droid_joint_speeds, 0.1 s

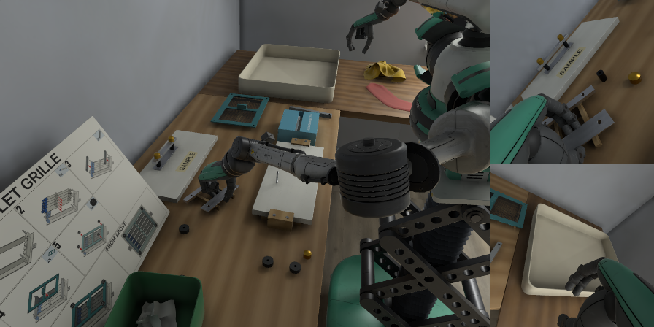R joints 86 142 -70 130 92 -58 22, 266 -541 223, 0 0 -100, 88 -47 0, 34, tips 15 22 124, 24 72 125, 7 71 125, -10 40 66, -22 39 60. L joints 100 50 -113 97 63 -36 41, 582 166 19, 1 -1 -100, -92 39 -1, 22, tips 15 -28 124, 24 -66 126, 6 -65 125, -10 -40 61, -21 -39 55. Torso joints 224. Camera 334 862 638, 21 -79 -57, -97 -25 0

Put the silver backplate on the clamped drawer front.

[0.00, 0.00, 0.00, 0.00, 0.00, 0.00, 0.00, 0.64, 0.000, 0.000, 0.000, 0.000, 0.000, 0.000, 0.000, 0.000, 0.000, 0.000, 0.000, 0.000, 0.000, 0.000, 0.000, 0.04, 0.04, 0.01, 0.06, 0.02, -0.04, -0.01, 0.93, 0.000, 0.000, 0.000, 0.000, 0.000, 0.000, 0.000, 0.000, 0.000, 0.002, -0.008, -0.023, -0.007, -0.001, -0.015, 0.000]
